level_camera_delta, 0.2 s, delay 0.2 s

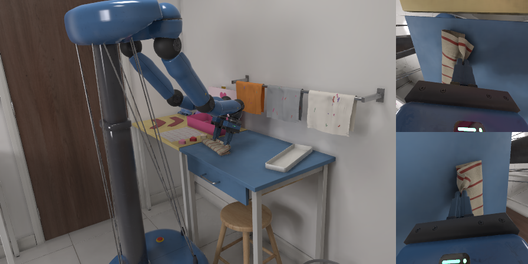R 121 601 1743, -34 92 -20, -83 -39 -39, 3. L 64 601 1862, -34 92 -20, 84 39 38, 3. Base. Camera 1431, -2 29 96, 100 7 0

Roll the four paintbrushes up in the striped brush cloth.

R503503502499500500501 L503502503500500501501 B500500500
